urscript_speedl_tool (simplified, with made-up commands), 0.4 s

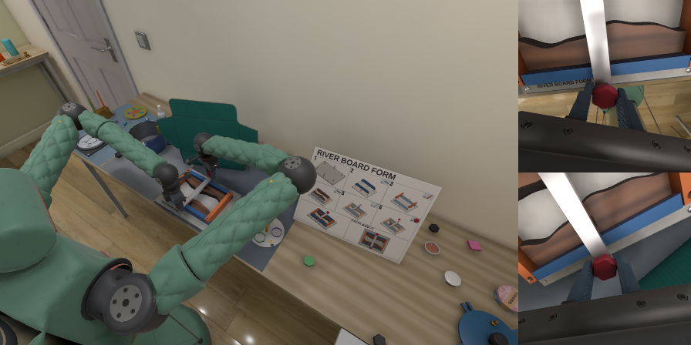R -243 955 833, 0 100 0, -67 0 74, 33. L -361 957 651, 0 100 0, 60 0 -80, 33. Base. Camera 1039, -1 75 66, 100 1 0

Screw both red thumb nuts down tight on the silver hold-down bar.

right: speedl(in_tool([0.001, -0.002, 0.000, -0.01, 0.01, 1.84]), a=5)
right: rq_move(255)
left: speedl(in_tool([0.000, 0.000, 0.000, 0.01, 0.00, 2.01]), a=5)
left: rq_move(201)
set_base([0.000, 0.000, 0.000])
